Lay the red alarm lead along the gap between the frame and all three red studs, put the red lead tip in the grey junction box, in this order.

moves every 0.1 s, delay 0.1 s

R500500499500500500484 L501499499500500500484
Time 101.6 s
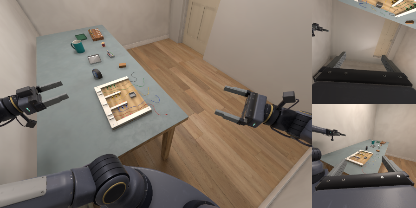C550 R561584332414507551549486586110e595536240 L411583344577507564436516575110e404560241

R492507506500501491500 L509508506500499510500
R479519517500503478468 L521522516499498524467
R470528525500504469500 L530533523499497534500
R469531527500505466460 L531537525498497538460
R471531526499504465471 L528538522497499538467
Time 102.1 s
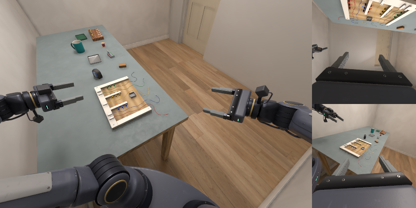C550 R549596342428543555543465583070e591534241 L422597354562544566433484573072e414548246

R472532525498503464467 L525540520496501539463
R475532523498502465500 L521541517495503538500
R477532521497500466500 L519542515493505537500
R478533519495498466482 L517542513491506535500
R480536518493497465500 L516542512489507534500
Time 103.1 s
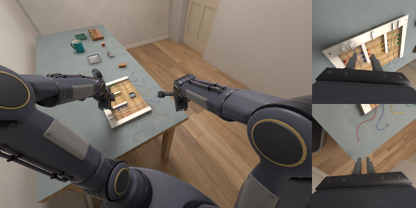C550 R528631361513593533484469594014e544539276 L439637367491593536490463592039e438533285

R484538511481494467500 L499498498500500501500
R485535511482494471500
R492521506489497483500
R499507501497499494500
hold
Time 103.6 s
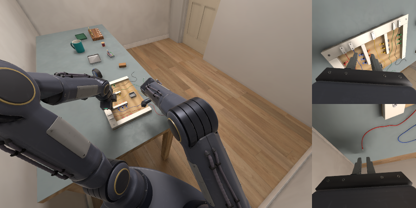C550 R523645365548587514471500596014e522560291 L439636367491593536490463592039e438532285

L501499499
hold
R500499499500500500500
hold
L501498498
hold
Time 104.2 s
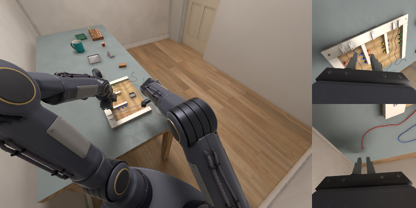C550 R522645365548587515471500596014e522560291 L439637367491593536490463592039e438533285

hold
hold
R498506497500498500500
R495513496500496500500
R494516496500496500500
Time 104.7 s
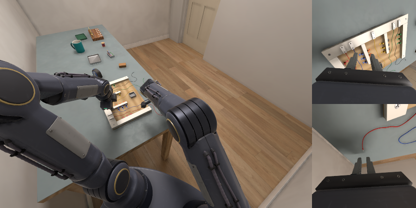C550 R521648365548587516468500595014e521561291 L439636367491593536490463592039e438533285

R496514497500497500500
R498511497
R499508499
R500505499
hold
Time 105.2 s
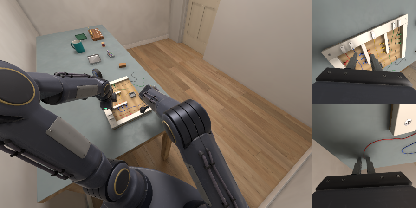C550 R520653364547587517465501594014e520563292 L439636367491593536490463592039e438532285

hold
R501499499501500500486
hold
hold
R500499499
hold
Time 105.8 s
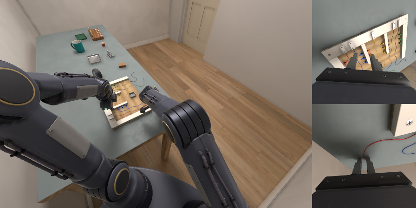C550 R520653364547586517465500594007e520563292 L439636367491593536490463592039e438532285

hold
hold
hold
R500486499500499502500 L502500500499503501500
R499472500499498504500 L503501500498506501500
R497465503498496511500 L504502500497507501500
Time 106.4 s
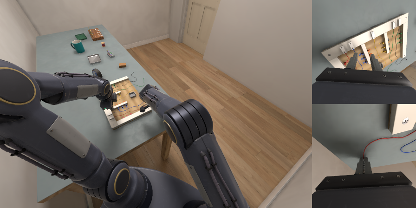C550 R520646364543588518463499593002e522559290 L439637367492593535495465594039e438533286

R494465505496493518500 L503502501497507501500
R492462507496490525500 L504502501497508501500
R491462507496489527500 L503502501497508501500
R490461508495489528500 L503502501497507501500
R490460508495489528500 L503502501497507501500
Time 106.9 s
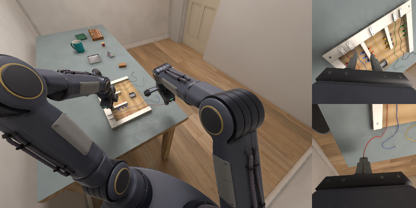C550 R515629368502599514451489586002e545550291 L441638368494595530507470595039e439533290

R490461507495489528500 L504501500497507501500
R490459506495489529500 L504501500496507501500
R491460506495489528500 L503502501497507501500
R493464509497490525500 L503502501497507501500
R499482518502493516500 L503502501497508501500
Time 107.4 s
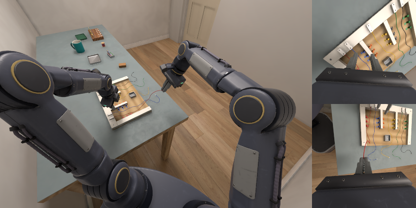C550 R510609372454589502445470578002e561555297 L442640369496597525520476595039e439534293

R506502529508497506500 L503502501497508501500
R510519537513500498500 L503502500497507501500
R514527541516503493500 L503501500497507502500
R516530541516504491500 L503501501497507502500
R517530540515504491500 L503502501496508501500
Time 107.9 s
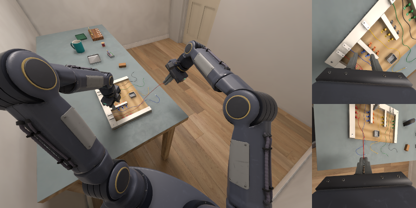C550 R515617391455587520444455569002e561563303 L443641370497598520534482593039e440535297

R516530534513503493500 L503502501496507501500
R515530526510502495500 L503501500497507501500
R515531517 L504501500497507501500
R514531511502501499500 L503502500497507501500
R513531508
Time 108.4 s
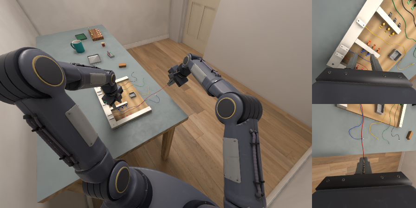C550 R523633404462587533442450565002e561572309 L445643371497599514546489588039e441536301

R512529506 L501499499500502500500
R508517503
R504506500 L500499499
hold
hold
L501499499
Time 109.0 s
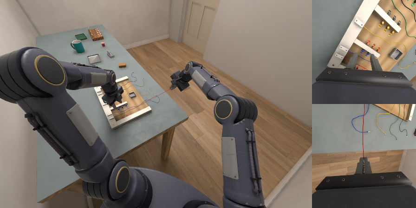C550 R526641406463587533442450565002e563576311 L445643371498599514547489587039e441536301

hold
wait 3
R501498498 L504500496498507500500
L507502493496514501500
L509503492495518501500
L509503493495518500500
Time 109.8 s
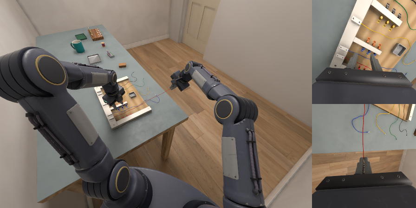C550 R526641406463587533442450565002e563576311 L447644369499600509561493579039e441537302

R500498499 L508503493495518500500
L508503492495518500500
L507504493496517501500
R500499498 L507506494496515501500
L505512494497510500500
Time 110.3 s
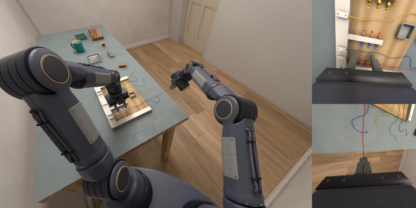C550 R526641406463587533442450565002e563576311 L451647366500600500584500555039e441538305

L503516495499505500500
L504511493
R501501498 L506503490500500500500
R500503497 L506499489
R498503497 L506499489
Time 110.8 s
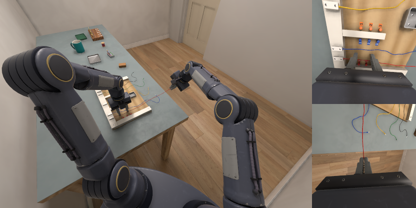C550 R526642406462587533442450565002e563576311 L454651362500600500585500553039e441538306

R496503497 L507499490
R495503496 L507499490
R495508495 L505499492
R496512496 L503499493
R496514496 L503499495
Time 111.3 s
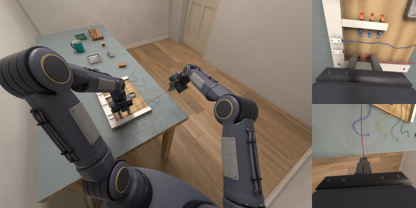C550 R523646404463587533442450565002e562575310 L456651358500600500585500553039e442537304

R495513496 L503499495
R495509495 L502501496
R496505496 L502503497
R497501496 L502504498
R496501496 L502503498
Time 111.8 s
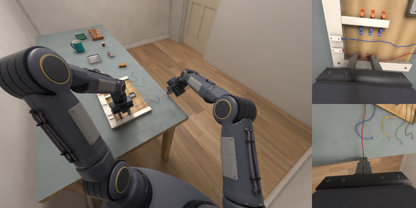C550 R521650403463587533442450565002e562576311 L456652357500600500585500553039e442537304

R494501494 L502502498
R492501493 L501501499
L499499502
R501499499 L498497504
L499494503
